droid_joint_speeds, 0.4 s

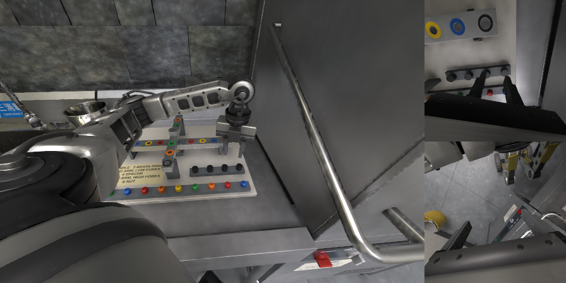R joints 155 76 -102 131 -41 115 -114, 210 -280 297, 0 0 -100, 0 100 0, 110. L joints 74 52 -66 110 -95 104 80, 419 228 97, 0 0 -100, 42 -91 0, 38. Torso joints 303. Base. Head 40 38. Camera 106 55 418, 60 51 -62, 64 -77 0

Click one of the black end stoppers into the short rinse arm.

[0.00, 0.00, 0.00, 0.00, 0.00, 0.00, 0.00, 0.00, -0.05, -0.17, -0.03, -0.07, -0.10, -0.03, 0.75, 0.65, 0.000, 0.000, 0.000, 0.000, 0.00, 0.00]
